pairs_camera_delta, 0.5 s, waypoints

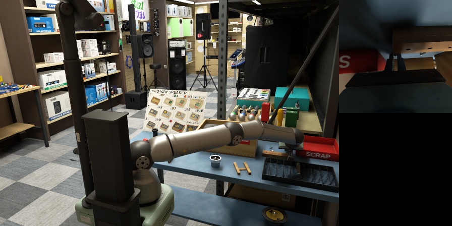R 641 196 1389, 26 38 89, -95 -5 30, 9. Base. Camera 655, -4 -95 -31

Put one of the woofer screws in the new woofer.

position x=-1 y=-17 z=-5 grip=-3 | base forward=+0 left=+0 turn_left=+0.0
